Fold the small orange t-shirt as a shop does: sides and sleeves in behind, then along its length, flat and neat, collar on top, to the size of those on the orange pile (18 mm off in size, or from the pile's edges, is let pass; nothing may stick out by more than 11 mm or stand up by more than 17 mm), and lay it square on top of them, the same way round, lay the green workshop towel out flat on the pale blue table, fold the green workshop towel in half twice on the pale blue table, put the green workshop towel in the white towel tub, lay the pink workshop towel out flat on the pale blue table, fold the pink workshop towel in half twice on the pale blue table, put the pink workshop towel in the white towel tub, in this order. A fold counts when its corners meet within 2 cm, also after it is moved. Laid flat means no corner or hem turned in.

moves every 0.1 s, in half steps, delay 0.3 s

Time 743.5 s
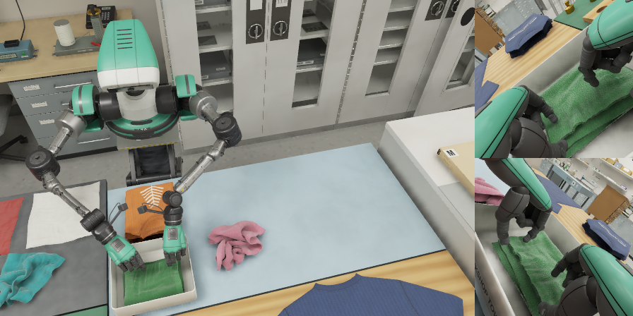C546 R414808422524597492572476435026t515519624i515576625m506543574r490540566l478539559e321761497 L439809428492599493488506599014t515474624i515433625m506457574r490460566l479461559e491744524

hold
R498504501 L500504500i500499500
R497510499 L501508502499500498500
R497516499 L501514502497500499500
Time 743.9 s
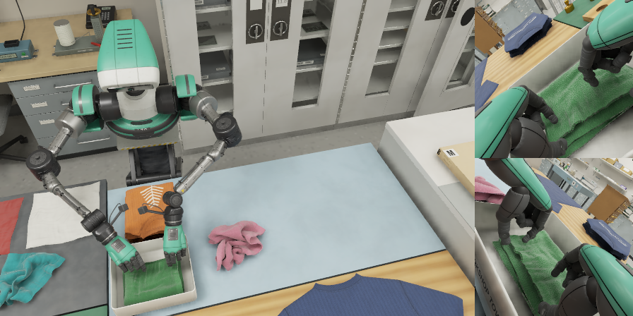C546 R414809422524597492572476435026t515519624i515576625m506543574r490540566l478539559e321761497 L439809429492599493488506599015t515475625i515432626m506457574r490460566l479461560e491744524

R499518498499500498500 L499516503t500498500i500501500
R500514500 L501514502496500500500
L501508502t500497500
R500500500 L502502499497500499500i500501500
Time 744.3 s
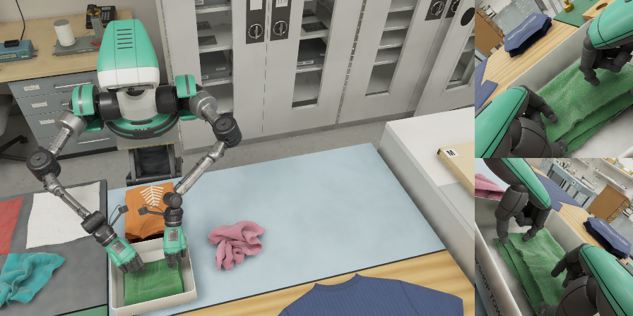C546 R413812422524597491572476435026t515519624i515576625m506543574r490540566l478539559e321762497 L439811429493599491488508599015t515475625i515432626m506457574r490460566l479461560e491745524

L500500500497500499500t500498500i500503500
Lt500495499i500505499m500500499l500500499
L500500500t501490498i501509498m500500497r500500497l500500498
L501500497t501487497i501512497m500500497l501500497
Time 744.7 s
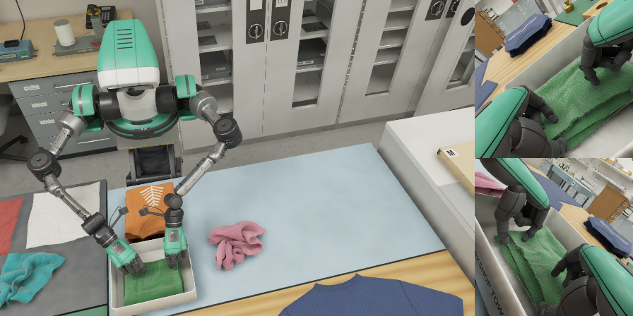C546 R413812421525596491572476435026t515519624i515576625m506543574r490540566l478539559e322763497 L440812429493599489488510599012t515472625i515434626m506457574r490460566l479461560e491746524

L500498496497500499500t501490497m500500497r500500497
Lt500493498i501506498m500500497r500500497l501499497
L499498498t500497499i500502499m500500497r500500497
L501500497t500499500i500501500m500500497r500500497l500500498
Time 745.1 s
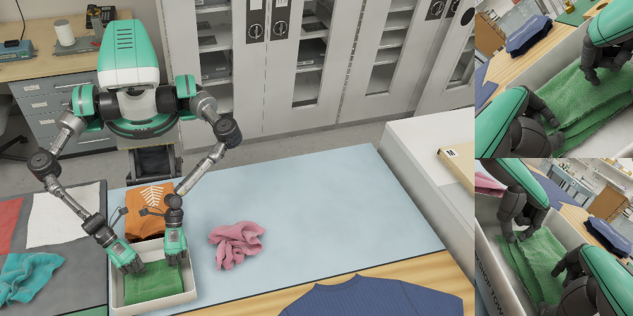C546 R413813421525596491572476435026t515519624i515576625m506543574r490540566l478539559e322763497 L440812428494599488488511599000t516461622i516444623m507457571r490460563l479461557e491746524

Lt500501500i500500501m500500497r500500497l500500498
Lt500502501i500499501r500499498l500499498
Li500498501m500499499r500498500l500499500
Lm500500501r500499502l500500501
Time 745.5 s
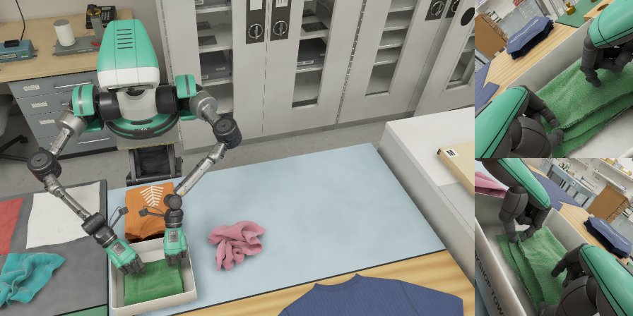C546 R413813421525596491572476435026t515519624i515576625m506543574r490540566l478539559e322763497 L440813428494599488488511599000t516461623i516444624m507457567r490460559l479460554e491746524

Lt499501501m500500503l500501502
Lm500500504r500500503l500501502
Lt500497499i500503499l501500502
Lt501492498i501507498m500500499r499500500l501500500
R501502502 L500498500t501491497i501508497m500500497r499500497l500499498
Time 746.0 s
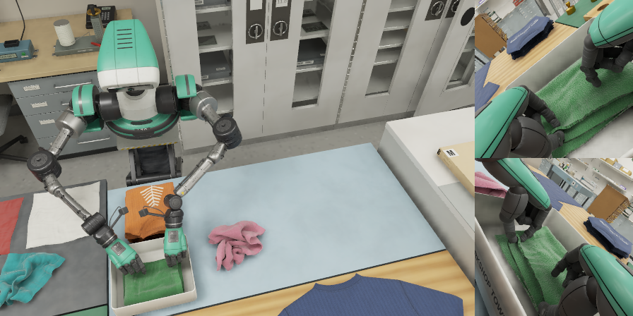C546 R413812421525596491572476435026t515519624i515576625m506543574r490540566l478539559e322763497 L440812428494599488488511599000t515463624i516443625m507456569r490459561l478460555e491746524

hold
Lt500492497m500500497r500499497l500499498
R500502500 Li501507498m500500497r500499497l500499498
Lm500500497l500499498
